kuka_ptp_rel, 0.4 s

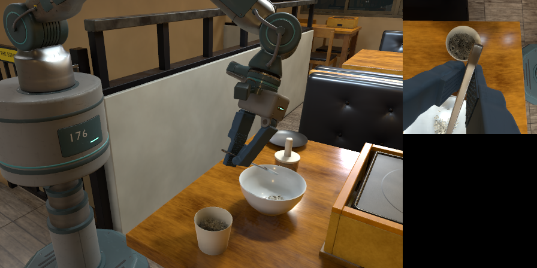R joints -6 55 70 -26 67 -53, 687 -28 159, -12 -42 -90, -95 30 -2, 8. Torso joints 195. Camera 948 -516 467, -52 75 -41, 82 57 0

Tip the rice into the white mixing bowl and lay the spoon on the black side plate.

PTP_REL {A1 -2.63, A2 -6.54, A3 6.47, A4 8.76, A5 -4.15, A6 -0.93}
GRIP(0.0)
